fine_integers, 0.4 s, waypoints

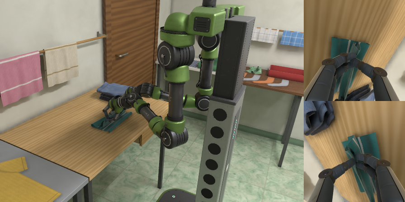R 546 -99 870, 53 0 -85, -83 20 -52, 0, tips 0 -6 141, 12 11 145, -12 10 145. L 529 99 872, 52 1 -85, 83 21 51, 0, tips 0 -1 139, 12 -5 144, -12 -3 144. Base. Camera -334 1246 1631, 41 -82 -41, -88 -47 5
54642,-9873,86992,-16937,20648,-4818,0,0,-576,14085,1152,1088,14468,-1151,1049,14464,52916,9874,87167,16827,20814,4810,0,0,-95,13903,1151,-474,14413,-1152,-322,14356,0,0,0

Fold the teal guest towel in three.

52824,-10011,83239,-16636,20286,-5203,0,0,1127,13139,1152,-521,13718,-1151,-576,13729,51031,9801,83403,16503,20414,5212,0,0,-1416,13096,1151,1007,13618,-1152,997,13671,18,1,0
